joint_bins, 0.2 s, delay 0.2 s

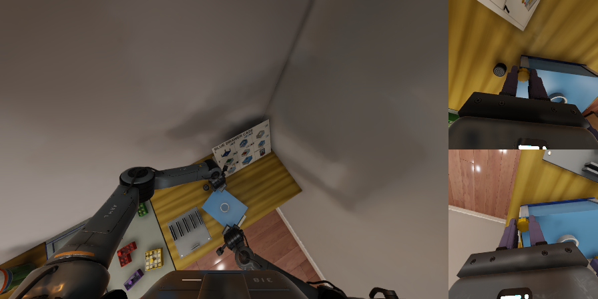R joints -21 18 -62 97 30 -70 67, 97 -39 917, 0 0 -100, 54 84 0, 25. L joints 48 11 -103 70 -54 -31 -75, 343 34 917, 0 0 -100, -63 -78 0, 25. Torso joints 739. Base. Head 0 69. Camera 216 0 1846, 36 0 -93, 0 -100 0

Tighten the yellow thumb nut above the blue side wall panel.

111 108 150 125 147 141 169 1 142 120 101 131 139 142 61 1 128 128 128 128 128 128
